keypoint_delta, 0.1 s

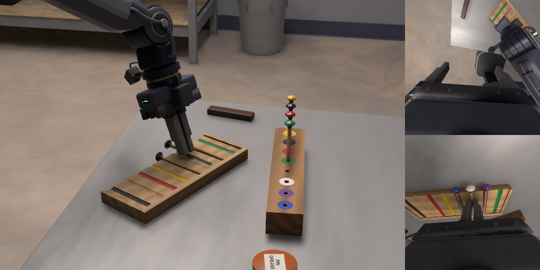R -40 571 1078, 27 94 -23, 64 0 77, 5. L -136 297 1254, 0 100 0, -14 0 -99, 110. Camera 607, -1 45 89, 100 1 0

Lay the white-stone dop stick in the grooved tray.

R504503497503500503497500496 L500500500500500500500500500
